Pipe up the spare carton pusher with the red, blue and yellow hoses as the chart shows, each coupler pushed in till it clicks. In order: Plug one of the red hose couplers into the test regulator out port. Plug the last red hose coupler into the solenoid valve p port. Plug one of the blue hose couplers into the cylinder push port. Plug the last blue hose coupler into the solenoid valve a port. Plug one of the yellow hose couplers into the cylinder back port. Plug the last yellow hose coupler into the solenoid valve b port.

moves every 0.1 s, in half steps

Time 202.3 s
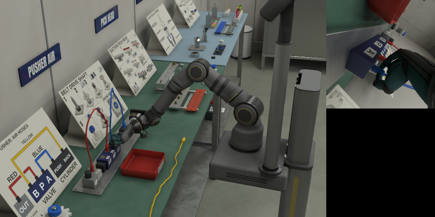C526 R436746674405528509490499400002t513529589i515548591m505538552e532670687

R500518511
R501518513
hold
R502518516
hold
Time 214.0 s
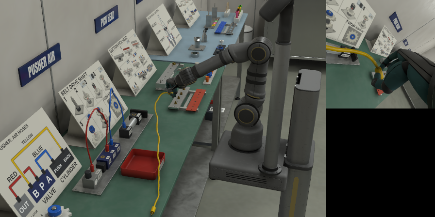C526 R503710719489595530460468586004t516527591i515549592m505538553e588640661

R462490547483512543500
R457502549481512542500
R457510549479512541500
R455512549478514543500
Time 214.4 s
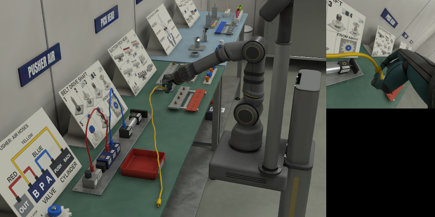C526 R496709726468592522475470592004t516527591i515549592m505538553e583640663

R455514549478514543500
R455514549478514543500
R455518549477514540500
R454524544477514540500
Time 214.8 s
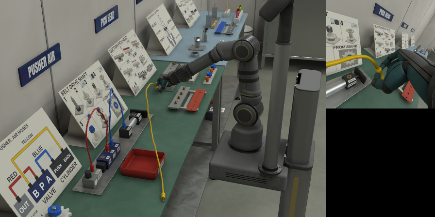C526 R487712734448585514489477597004t516527591i516549592m505538553e575640668

R453532542477516540500
R451542536479516541500
R449552531478516543500
R448558529478516543500
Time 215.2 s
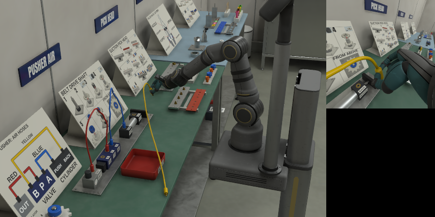C526 R479718740432572510501488599004t516527591i516549592m505538553e565643674

R446562528477516542500
R447564526477518542500
R445564525477518540500e448550572
R445564523478514539500
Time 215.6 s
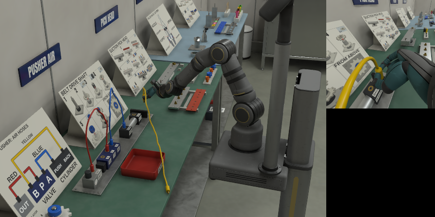C526 R469728744417556508512503599003t515527591i516549592m505538553e555650685

R445562519480510535500
R449556514480502529500
R452548507482496523500
R464534503487494516500
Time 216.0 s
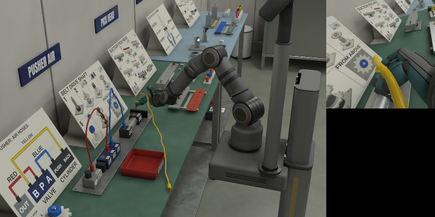C526 R460737747409541505513517598003t515527591i516549592m505538553e549659695

R476522501492494510500
R487510499
hold
hold
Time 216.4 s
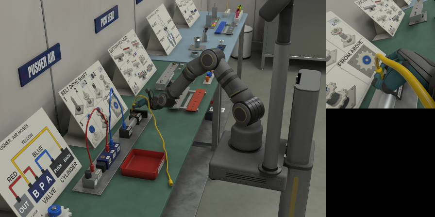C526 R457740747407537502510521597004t515527591i516549592m505538553e547662699

hold
hold
hold
hold
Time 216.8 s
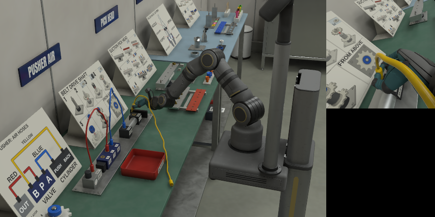C526 R457740747407537501510521597004t515527591i516549592m505538553e547662699

hold
hold
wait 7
Rt501522485i505478481
hold
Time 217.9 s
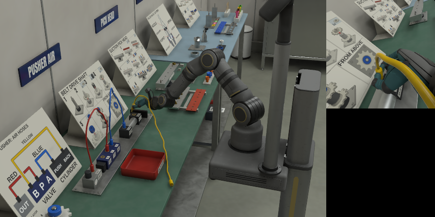C526 R457740747407538501510521597004t515527591i516549592m505538553e547662699

hold
hold
hold
hold
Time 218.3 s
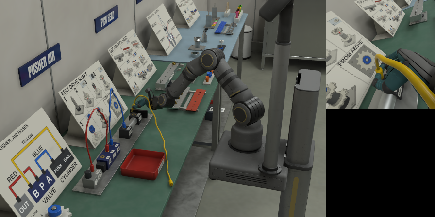C526 R457740747407538501510521597004t514527591i516549592m505538553e547662699

hold
hold
hold
hold
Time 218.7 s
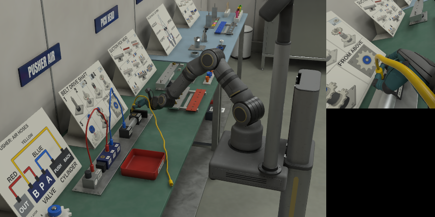C526 R457740747407538501510521597004t514527591i516549592m505538553e547662699

hold
hold
hold
hold
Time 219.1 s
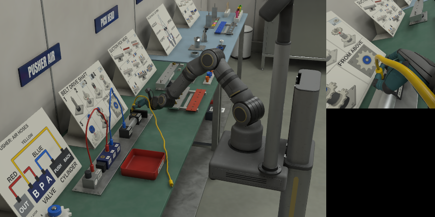C526 R457740747407538501510521597004t514527591i516549592m505538553e547662699

hold
hold
hold
hold
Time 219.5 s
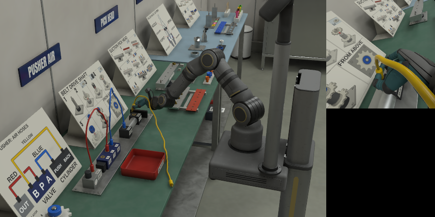C526 R457740747407538501510521597004t514527591i516549592m505538553e547662699

hold
hold
hold
hold
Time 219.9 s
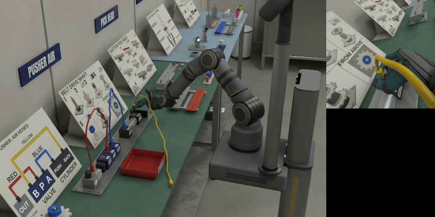C526 R457740747407538501510521597003t513527591i516549592m505538553e547662699

hold
hold
hold
hold
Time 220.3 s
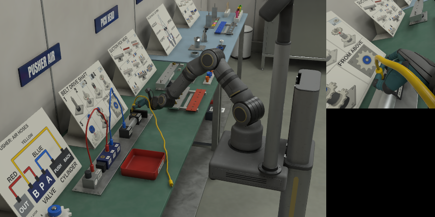C526 R457740747407538501510521597003t513527591i516549592m505538553e547662699

hold
hold
hold
hold
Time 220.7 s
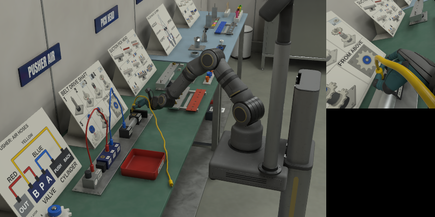C526 R457740747407538501510521597003t513527591i516549592m505538553e547662699

hold
hold
hold
hold
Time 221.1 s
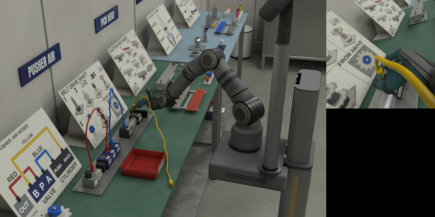C526 R457740747407538501510521597003t513527591i516549592m505538553e547662699

hold
hold
hold
hold
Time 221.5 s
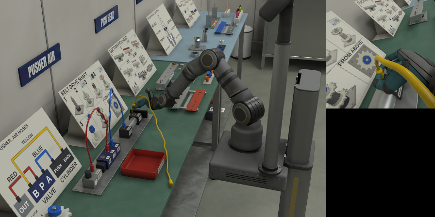C526 R457740747407538501510521597003t513527591i516549592m505538553e547662699

hold
hold
hold
hold
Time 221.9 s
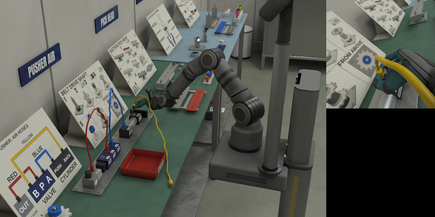C526 R457740747407538501510521597003t513527591i516549592m505538553e547662699

hold
hold
R500500500502500494500t505522486
R500500500503500488500
R500500500504500478500
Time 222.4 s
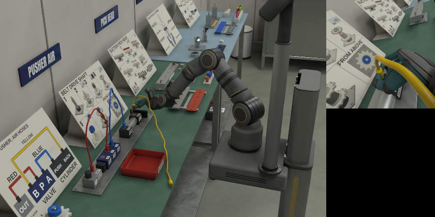C526 R457740747408540502510520597004t514527591i516549592m505538553e547662698

R501500503506500470500
R500502500507500466500
R498502499506500468500
R498502499503500475500
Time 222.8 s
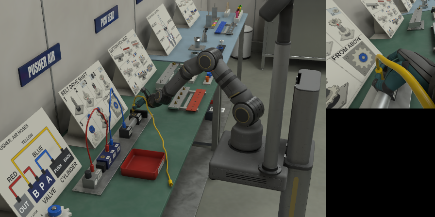C526 R457741747417555503513514598004t514527591i516549592m505538553e544660691

R498504499502500484500
hold
R502502501501500496500
hold
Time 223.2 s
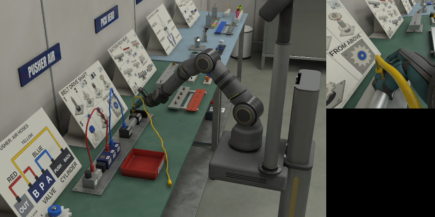C526 R457742747421561504514512598003t514527591i516549592m505538553e541660688

hold
hold
hold
hold
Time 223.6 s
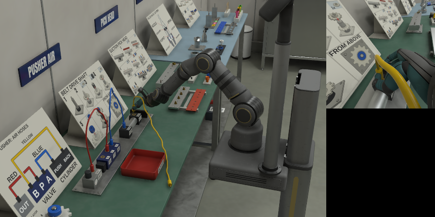C526 R457742747421561504514512598003t514527591i516548592m505538553e542660688

hold
hold
hold
hold
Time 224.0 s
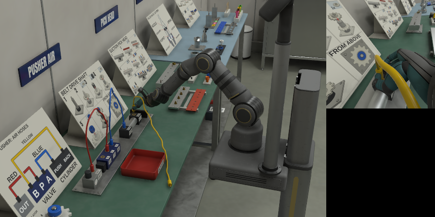C526 R457742747421561504514512598003t514527591i516548592m505538553e542660688

hold
hold
hold
hold
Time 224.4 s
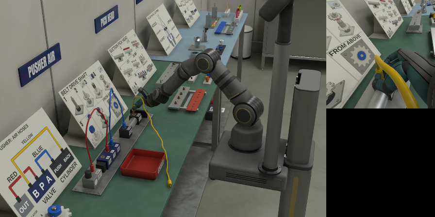C526 R457742747421561504514512598003t514527591i516548591m505538553e542660688

Rt504522485i505480483
hold
hold
hold
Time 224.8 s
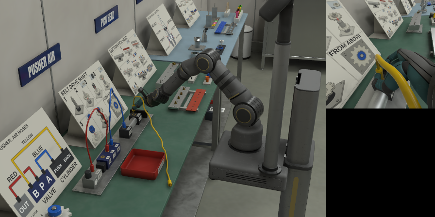C526 R457742747421561504514512598003t515527591i515548591m505538553e542660688

hold
hold
hold
hold
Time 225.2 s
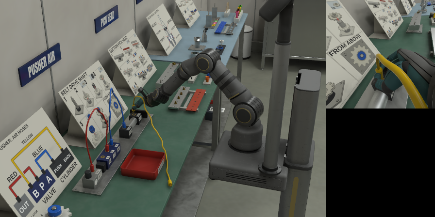C526 R457742747421561504514512598003t515527591i515548591m505538553e542660688

hold
hold
hold
hold
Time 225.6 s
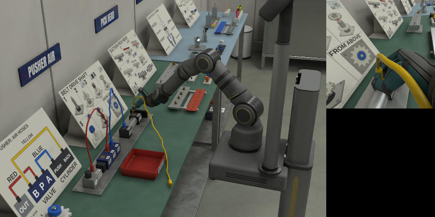C526 R457742747421561504514512598003t516527591i515548591m505538553e542660688

hold
hold
hold
hold
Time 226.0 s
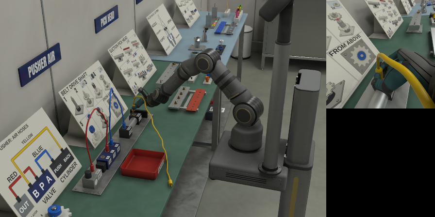C526 R457742747421561504514512598003t516527591i515548591m505538553e542660688

hold
hold
hold
hold
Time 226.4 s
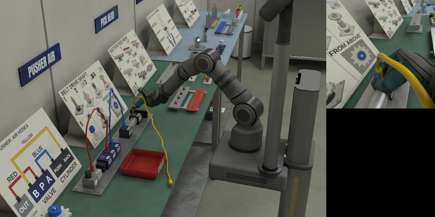C526 R457742747421561504514512598003t516527591i515548591m505538553e542660688

R501502503
R503506503
R504508506
R504508506
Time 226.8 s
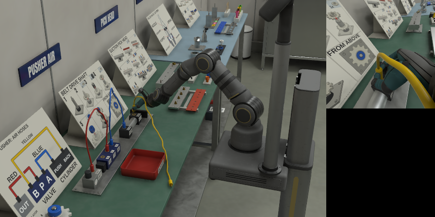C526 R458743747421561504514512598003t516527591i515548591m505538553e542660688

hold
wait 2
R502500501
R502502501
hold
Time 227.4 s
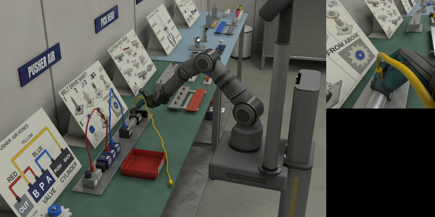C526 R458744748421561504514512598003t516527591i515548591m505538553e542661689

R500504500
R500506500
R500508500t501523484i505480484
R500508500
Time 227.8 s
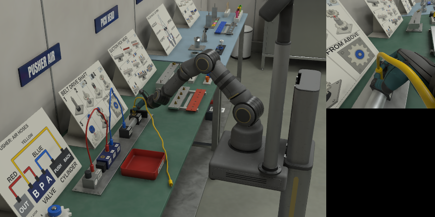C526 R458745747421561504514512598003t516527591i515548591m505538553e541661690

hold
R497506497
hold
hold
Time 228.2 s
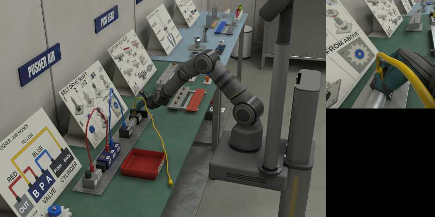C526 R458745747421561504514512598003t516527591i515548591m505538553e541662690

hold
hold
hold
hold
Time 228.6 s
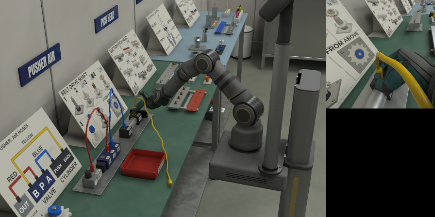C526 R458745747421561504514512598004t516527591i515548591m505538553e541662690

hold
R497504497
hold
R497506497
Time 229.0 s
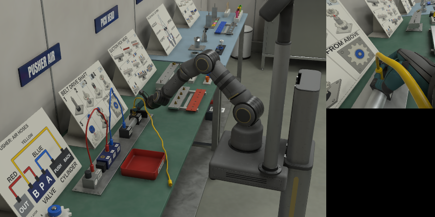C526 R458745747421561504514512598004t515527591i515548591m505538553e541662690

R495510496
R495514496
R495518496
R496522494
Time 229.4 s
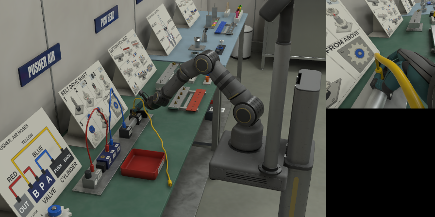C526 R457746747421561505514511598004t515527591i516549591m505538553e540662690

R496524494
R496528494
R497530492
R497530492
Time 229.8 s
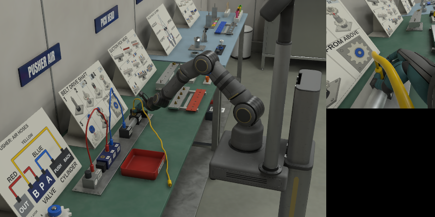C526 R457747747420560505515511598004t516527591i516548591m505538553e540663691

R496530490
R496530488
R495526485
R493522484
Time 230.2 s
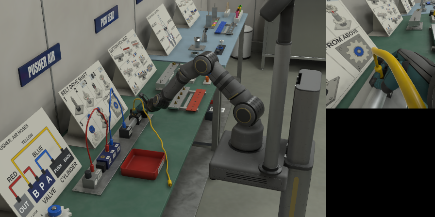C526 R457749747420560505515511598004t517527590i516549591m505538553e539664691

R493516484
R494514487
R497514492
R498514495
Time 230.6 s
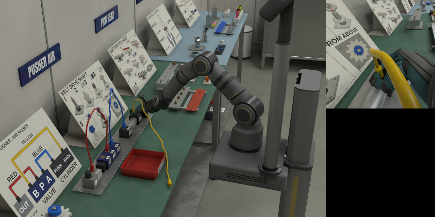C526 R457749747420560505515511598004t516527590i516550591m505538553e539664691

hold
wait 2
R498510495
R499506497
R499502497
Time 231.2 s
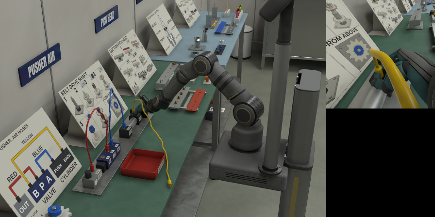C526 R457749747421561505515511598004t516527590i516549591m505538553e539664691

R500498500
R500494500
R500494500
R500494500
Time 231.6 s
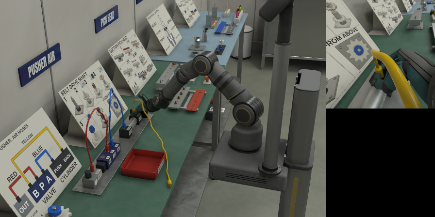C526 R457749747421561504514512598004t515528590i515550592m505538553e540664691

hold
R500498500
R502500501t504522485i506478482
hold
